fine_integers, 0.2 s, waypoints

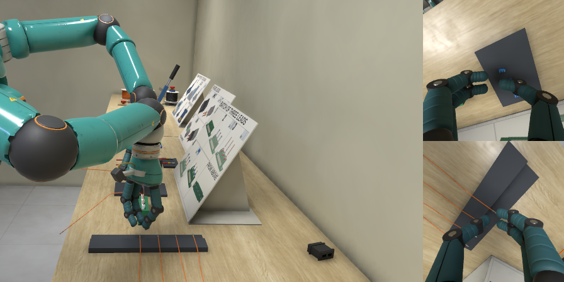R 468 -154 50, -1 0 -100, -65 76 0, 10, tips 0 -14 145, 12 13 146, -12 13 146. L 456 136 43, -6 -1 -100, 46 89 -4, 16, tips 0 17 129, 12 -16 131, -12 -16 131. Base. Camera 421 -1020 435, 21 95 -22, 98 -19 9
46759,-15377,4955,10911,-29390,44,1001,0,-1426,14522,1151,1298,14621,-1152,1272,14626,45552,13623,4280,-7368,-29912,348,1592,0,1700,12934,1151,-1606,13056,-1152,-1599,13070,0,0,0

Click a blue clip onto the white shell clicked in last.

46798,-15388,5006,10910,-29398,47,1019,0,-1376,14534,1152,1222,14622,-1152,1302,14637,45319,15564,3629,-10301,-28998,380,1611,0,1689,12933,1152,-1713,13064,-1152,-1579,13067,3,9,0
